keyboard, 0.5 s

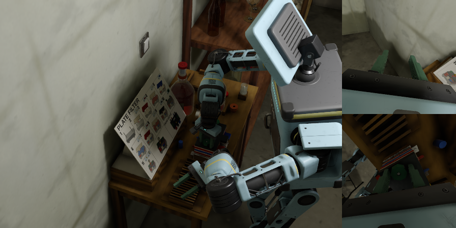R 160 1424 1245, 0 100 1, -77 0 64, 44. L 36 1354 936, -82 38 -43, -47 0 88, 50. Base. Camera 1544, 0 71 71, 100 0 0

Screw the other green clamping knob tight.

R> q2 x18
